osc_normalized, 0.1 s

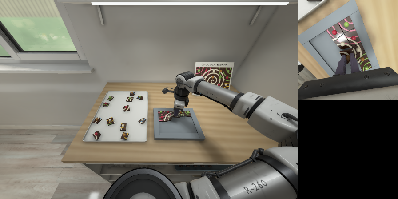R 615 -224 79, 0 0 -100, 92 -39 0, 13. Base. Head -8 42. Camera 252 -12 534, 74 -10 -67, -14 -99 0

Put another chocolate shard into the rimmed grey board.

[-0.001, -0.006, 0.000, 0.008, 0.001, -0.014, 0.85, 0.000, 0.000, 0.000, 0.000, 0.000]
